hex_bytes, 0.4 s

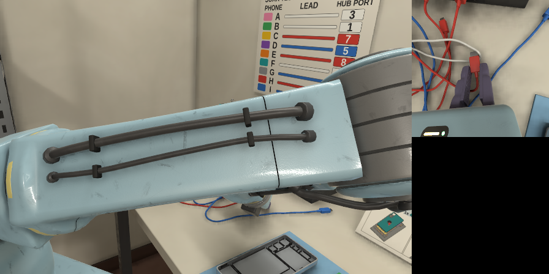R 147 374 592, 40 68 61, 84 0 -55, 15. Base. Camera 1213, 1 34 94, 100 -3 0

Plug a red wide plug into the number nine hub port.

7A48036E3800800800DF5800800800
